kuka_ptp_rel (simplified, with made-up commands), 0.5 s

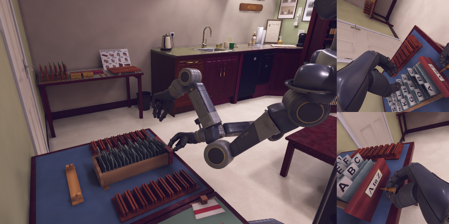R joints -28 30 -24 64 -26 -38 110, 570 191 23, 32 74 -59, 92 -39 0, 8, tips 15 34 124, 24 57 125, 6 57 125, -10 43 56, -22 42 51. L joints 21 51 -26 94 13 -96 -21, 595 253 213, 17 39 -91, -92 39 0, 20, tips 16 -29 125, 24 -64 125, 6 -64 125, -10 -40 66, -21 -40 59. Torso joints 517. Base. Camera 53 914 600, 55 -74 -39, -80 -60 1

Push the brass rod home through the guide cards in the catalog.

R: PTP_REL {A1 -2.04, A2 2.78, A3 0.35, A4 -4.01, A5 -1.14, A6 0.41, A7 2.44}
R: GRIP(0.0)
R: SET_thumb({thumb_x 0.7, thumb_y 0.1, thumb_z -1.0})
L: PTP_REL {A1 0.00, A2 -0.01, A3 0.00, A4 0.05, A5 -0.01, A6 -0.04, A7 0.01}
L: GRIP(20.0)
